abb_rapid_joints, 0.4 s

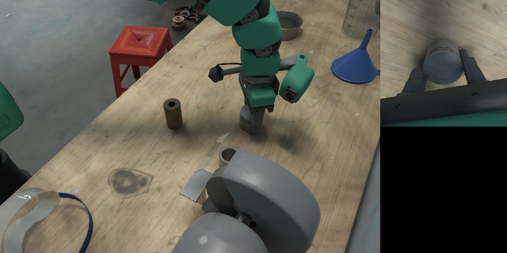R joints 57 26 2 7 -1 25 -10, 401 -633 23, 0 -1 -100, 77 64 0, 51. Torso joints 407. Camera -60 -795 550, 52 39 -75, 54 -84 -6
MoveAbsJ [57.0,25.8,1.9,6.7,-0.9,25.1,-10.5], vmax, fine, tool0;
g_MoveTo 51.0;
Set_torso [407.1];

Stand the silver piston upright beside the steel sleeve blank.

MoveAbsJ [57.2,25.1,2.2,6.6,-1.2,25.9,-11.4], vmax, fine, tool0;
g_MoveTo 41.1;
